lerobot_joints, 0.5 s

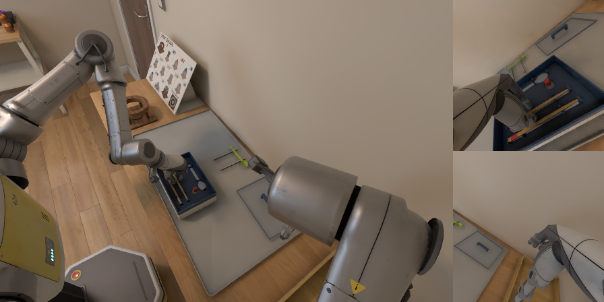R joints 78 71 -29 84 -106 99 -155, 644 -341 389, 0 0 -100, 100 0 0, 104, tips 9 -10 133, 25 112 135, 7 113 135, -11 113 131. L joints 105 49 -117 139 46 -68 126, 514 79 63, -8 1 -100, -100 -3 8, 3, tips 16 -37 134, 17 -64 135, 7 -47 76, -11 -45 68. Torso joints 619. Base. Camera 386 -401 802, 39 52 -76, 84 -54 6
{"right_j1.pos": 78.2, "right_j2.pos": 70.8, "right_j3.pos": -29.1, "right_j4.pos": 84.1, "right_j5.pos": -105.8, "right_j6.pos": 98.9, "right_j7.pos": -154.9, "right_grip.pos": 100, "right_thumb_x.pos": 8.8, "right_thumb_y.pos": -10.0, "right_thumb_z.pos": 133.1, "right_index_x.pos": 24.9, "right_index_y.pos": 112.2, "right_index_z.pos": 134.9, "right_middle_x.pos": 6.5, "right_middle_y.pos": 112.7, "right_middle_z.pos": 135.3, "right_ring_x.pos": -11.4, "right_ring_y.pos": 113.1, "right_ring_z.pos": 131.3, "left_j1.pos": 104.9, "left_j2.pos": 49.4, "left_j3.pos": -116.5, "left_j4.pos": 139.2, "left_j5.pos": 45.8, "left_j6.pos": -68.4, "left_j7.pos": 126.3, "left_grip.pos": 3, "left_thumb_x.pos": 16.3, "left_thumb_y.pos": -36.6, "left_thumb_z.pos": 133.7, "left_index_x.pos": 16.9, "left_index_y.pos": -64.4, "left_index_z.pos": 135.3, "left_middle_x.pos": 7.2, "left_middle_y.pos": -47.1, "left_middle_z.pos": 75.5, "left_ring_x.pos": -10.7, "left_ring_y.pos": -45.1, "left_ring_z.pos": 67.8, "t1.pos": 619.4, "forward.pos": 0.0, "left.pos": 0.0, "turn_left.pos": 0.0}

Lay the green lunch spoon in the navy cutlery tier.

{"right_j1.pos": 78.3, "right_j2.pos": 70.8, "right_j3.pos": -29.1, "right_j4.pos": 84.0, "right_j5.pos": -105.8, "right_j6.pos": 99.0, "right_j7.pos": -154.9, "right_grip.pos": 100, "right_thumb_x.pos": 8.8, "right_thumb_y.pos": -9.9, "right_thumb_z.pos": 133.1, "right_index_x.pos": 24.9, "right_index_y.pos": 112.2, "right_index_z.pos": 134.9, "right_middle_x.pos": 6.5, "right_middle_y.pos": 112.7, "right_middle_z.pos": 135.4, "right_ring_x.pos": -11.4, "right_ring_y.pos": 113.0, "right_ring_z.pos": 131.4, "left_j1.pos": 108.0, "left_j2.pos": 50.4, "left_j3.pos": -116.3, "left_j4.pos": 138.6, "left_j5.pos": 49.0, "left_j6.pos": -66.6, "left_j7.pos": 124.4, "left_grip.pos": 3, "left_thumb_x.pos": 16.7, "left_thumb_y.pos": -37.0, "left_thumb_z.pos": 133.0, "left_index_x.pos": 16.5, "left_index_y.pos": -64.7, "left_index_z.pos": 135.4, "left_middle_x.pos": 6.7, "left_middle_y.pos": -47.3, "left_middle_z.pos": 80.1, "left_ring_x.pos": -10.6, "left_ring_y.pos": -43.6, "left_ring_z.pos": 71.6, "t1.pos": 618.4, "forward.pos": -0.1, "left.pos": -0.1, "turn_left.pos": 0.0}
